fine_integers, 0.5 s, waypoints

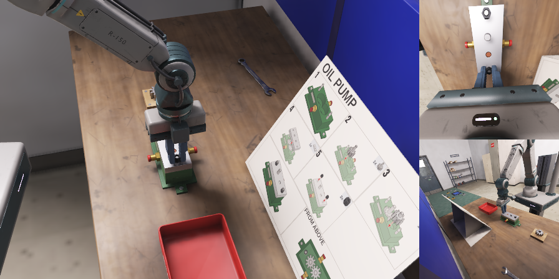R 516 117 73, -1 -1 -100, 96 27 -1, 12. Camera 551 -626 830, 3 72 -69, 100 -4 1
51612,11730,7346,-18992,-25014,170,1230

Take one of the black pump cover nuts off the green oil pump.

51676,11681,7440,-1710,-31334,190,0
